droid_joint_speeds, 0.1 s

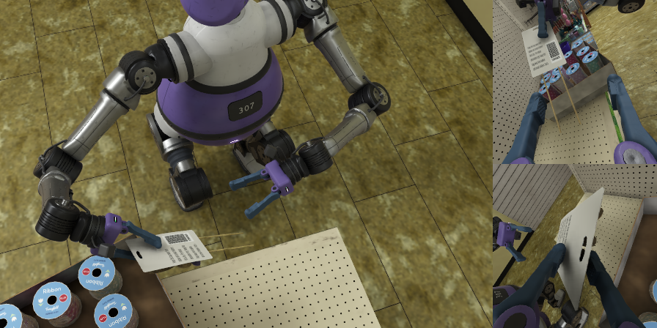R joints 30 61 10 95 -76 90 16, 493 -432 402, 49 68 -55, 21 -71 -68, 28. L joints 65 11 -65 92 -81 38 -53, 462 -178 351, -3 -97 -23, -94 11 -32, 90. Torso joints 11. Camera 901 -455 1456, -41 26 -87, 49 87 3

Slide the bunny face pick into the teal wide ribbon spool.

[0.45, 0.46, -0.37, -0.03, -0.16, 0.30, 0.17, 0.78, 0.07, 0.10, 0.08, 0.13, 0.32, 0.41, 0.00, 0.10, 0.000]
